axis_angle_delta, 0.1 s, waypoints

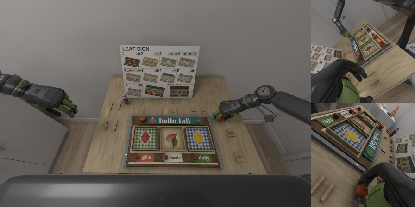R 387 -362 819, -1 0 -100, 2 100 0, 23, tips 15 27 124, 24 64 125, 7 67 125, -10 40 61, -21 40 55. L 319 358 998, 0 -2 -100, 1 100 -2, 41, tips 15 -19 124, 24 -75 125, 6 -75 125, -10 -40 66, -21 -39 60. Base. Head 0 56. Camera 93 0 1405, 56 0 -83, 0 -100 0

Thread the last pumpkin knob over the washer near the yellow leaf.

right position: -0.1 1.4 2.8; rotation: -0.54 -0.34 0.77 0.7; gripper: 0.9; thumb: 0.1 1.7 -0.5; index: -0.1 -0.8 -0.3; middle: 0.0 -0.8 -0.3; ring: 0.0 0.0 -0.3; little: 0.0 0.0 -0.2
left position: 0.0 0.1 0.0; rotation: 0.06 -0.20 -0.98 0.2; gripper: 4.3; thumb: 0.0 0.0 0.0; index: 0.0 -0.1 0.0; middle: 0.0 0.0 0.0; ring: 0.0 0.0 0.0; little: 0.0 0.0 0.0
base: 0.0 0.0 0.0
head: 0.9 0.3
